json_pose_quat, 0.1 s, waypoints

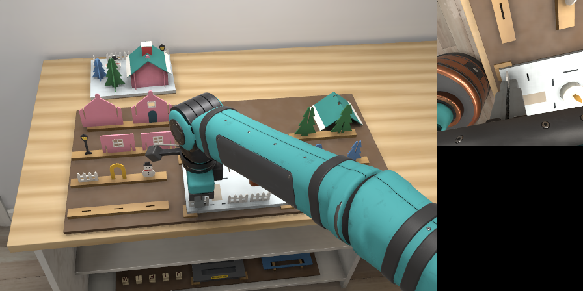R 469 421 43, 0 0 -100, 95 31 0, 2. Camera -108 299 841, 67 10 -73, 18 -98 3
{"arm": {"position": [0.469, 0.421, 0.043], "rotation": [0.000, -0.589, -0.808, 0.001], "gripper": 0.002}}

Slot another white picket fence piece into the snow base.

{"arm": {"position": [0.469, 0.422, 0.043], "rotation": [0.000, -0.587, -0.810, -0.001], "gripper": 0.016}}
